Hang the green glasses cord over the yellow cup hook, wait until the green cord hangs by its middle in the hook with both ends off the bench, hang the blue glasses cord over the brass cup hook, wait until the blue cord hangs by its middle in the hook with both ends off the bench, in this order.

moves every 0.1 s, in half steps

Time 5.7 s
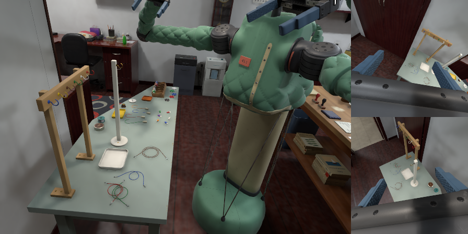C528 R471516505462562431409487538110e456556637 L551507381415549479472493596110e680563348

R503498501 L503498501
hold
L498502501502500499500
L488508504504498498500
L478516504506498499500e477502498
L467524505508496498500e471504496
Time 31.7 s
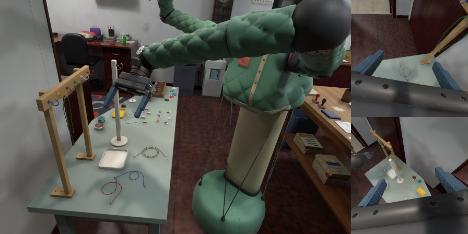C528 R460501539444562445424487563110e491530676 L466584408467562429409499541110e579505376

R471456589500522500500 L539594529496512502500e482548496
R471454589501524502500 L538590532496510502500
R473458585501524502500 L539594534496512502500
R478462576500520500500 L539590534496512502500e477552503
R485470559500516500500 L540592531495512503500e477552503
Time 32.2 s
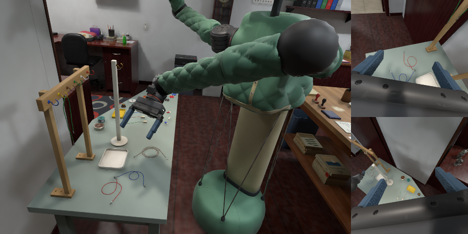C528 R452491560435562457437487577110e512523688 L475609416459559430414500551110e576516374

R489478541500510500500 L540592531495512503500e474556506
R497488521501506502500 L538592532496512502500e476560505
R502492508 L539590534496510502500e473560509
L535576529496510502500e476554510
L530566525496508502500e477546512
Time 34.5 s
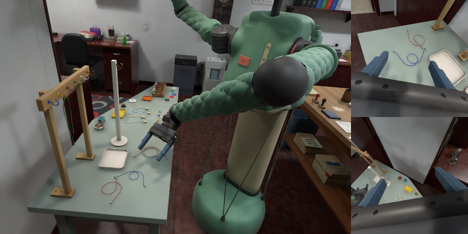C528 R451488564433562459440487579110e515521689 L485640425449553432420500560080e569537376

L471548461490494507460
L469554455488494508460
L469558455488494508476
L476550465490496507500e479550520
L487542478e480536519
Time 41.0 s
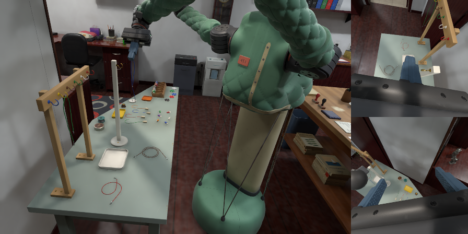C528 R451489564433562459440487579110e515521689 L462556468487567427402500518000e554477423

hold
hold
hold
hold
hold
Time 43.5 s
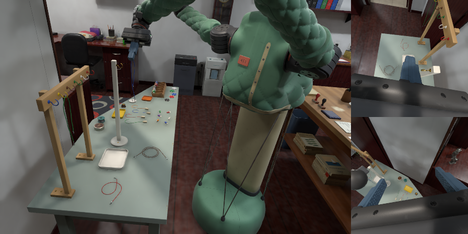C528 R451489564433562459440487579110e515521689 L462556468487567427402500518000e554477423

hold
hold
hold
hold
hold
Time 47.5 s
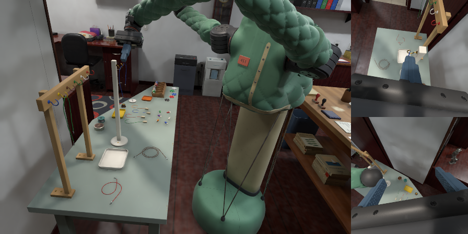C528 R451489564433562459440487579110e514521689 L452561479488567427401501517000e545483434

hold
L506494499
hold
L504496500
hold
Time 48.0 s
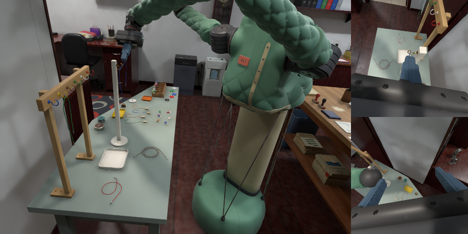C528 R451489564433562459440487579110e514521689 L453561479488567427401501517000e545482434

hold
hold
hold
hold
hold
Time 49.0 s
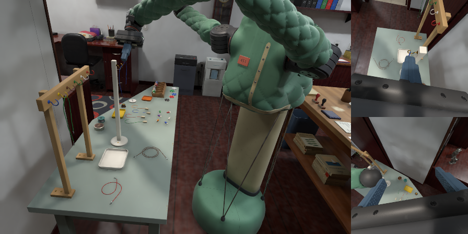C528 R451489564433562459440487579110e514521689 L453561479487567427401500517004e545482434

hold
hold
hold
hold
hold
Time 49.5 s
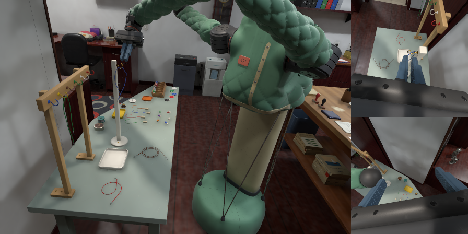C528 R451489564433562459440487579110e514521689 L453561479487567427401500517008e545482434

hold
hold
hold
hold
hold
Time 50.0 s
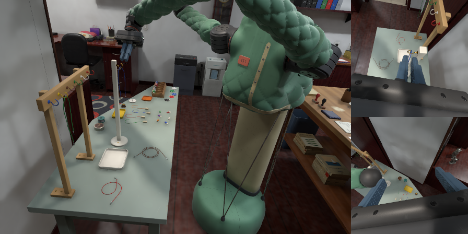C528 R451489564433562459440487579110e514521689 L453561479487567427401500517008e545482434

hold
hold
hold
hold
hold
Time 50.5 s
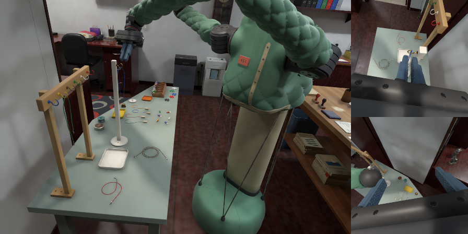C528 R451489564433562459440487579110e514521689 L453561479487567427401500517008e545482434

hold
hold
hold
hold
hold
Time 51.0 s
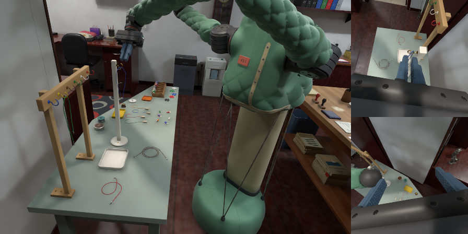C528 R451489564433562459440487579110e514521689 L453561479487567427401500517008e545482434

hold
hold
hold
hold
hold
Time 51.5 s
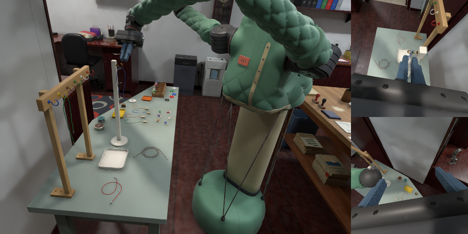C528 R451489564433562459440487579110e514521689 L453561479487567427401500517008e545482434

hold
hold
hold
hold
hold
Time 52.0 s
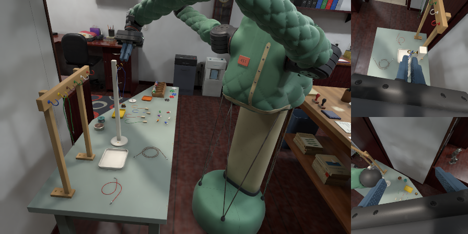C528 R451489564433562459440487579110e514521689 L453561479487567427401500517008e545482434

hold
L516488505500500500540
L530480512498500501540
L552470510498506501540
L572466504496512500525
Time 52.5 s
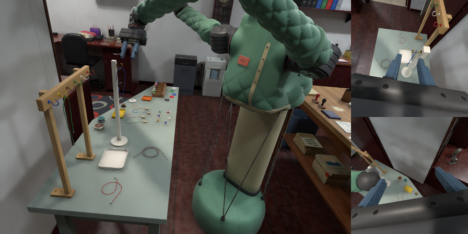C528 R451489564433562459440487579110e515521689 L458558481486567427402500518046e547479433

L587462495494518501500
L589464491495520503500e554436487
L584466489495520503500e562422503
L579468492494518501500e554436500
L560478495497512499500e532468493
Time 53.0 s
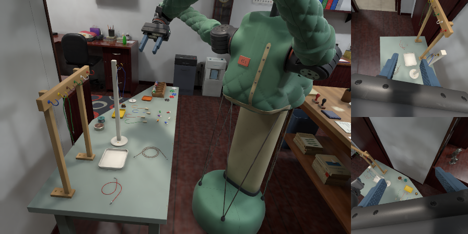C528 R451488564433562459440487579110e514521689 L479549479472562427406499535050e563462427

L540486495497508499500e518486491
L521492496
hold
hold
hold
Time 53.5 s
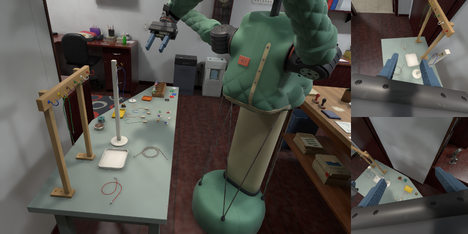C528 R451489564433562459440487579110e514521689 L483548479470561427408500539050e567459426

hold
hold
hold
hold
hold
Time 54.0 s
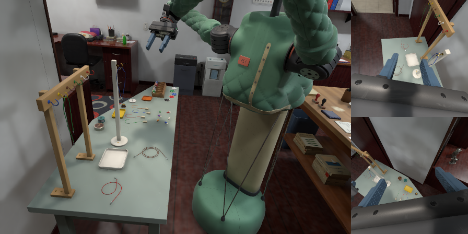C528 R451489564433562459440487579110e514521689 L484548479470561427408500538050e567459426

hold
hold
hold
hold
hold
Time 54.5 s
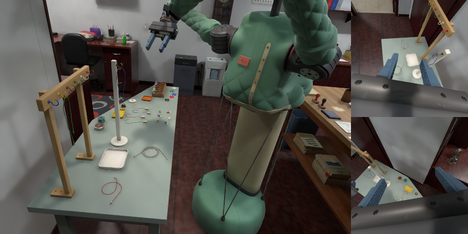C528 R451489564433562459440487579110e514521689 L484548479470561427408500538050e567459426

hold
hold
hold
hold
hold
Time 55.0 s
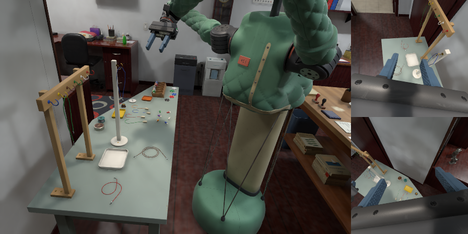C528 R451489564433562459440487579110e514521689 L484548479470561427408500538050e567459426

done
